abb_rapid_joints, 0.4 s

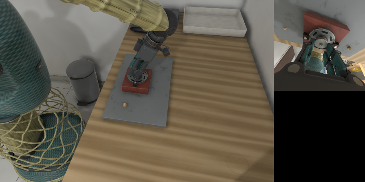R joints 141 14 31 101 -16 -74 40, 639 -66 88, -43 6 -90, -14 -99 0, 37. Torso joints 469. Camera 678 -658 601, -4 68 -74, 100 3 -3
MoveAbsJ [141.4,14.2,31.0,100.5,-16.3,-74.3,40.2], vmax, fine, tool0;
g_MoveTo 36.9;
Set_torso [469.0];

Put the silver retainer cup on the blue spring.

MoveAbsJ [141.4,14.2,31.0,100.6,-16.2,-74.2,40.2], vmax, fine, tool0;
g_MoveTo 52.2;
